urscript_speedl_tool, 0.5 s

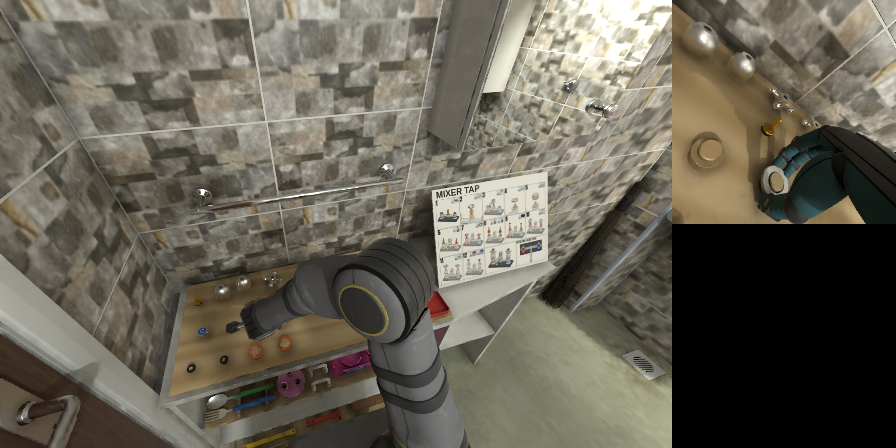R -146 640 393, 0 100 4, 8 -4 100, 28, tips 13 19 104, 20 59 105, 5 59 105. Camera 668, 0 63 78, 100 0 0

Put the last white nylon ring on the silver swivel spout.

speedl(in_tool([-0.035, 0.021, -0.073, 0.00, 0.00, 0.00]), a=5)
rq_move(213)
set_thumb([-0.001, -0.002, 0.001])
set_index([0.000, 0.000, 0.000])
set_middle([0.000, 0.002, 0.001])
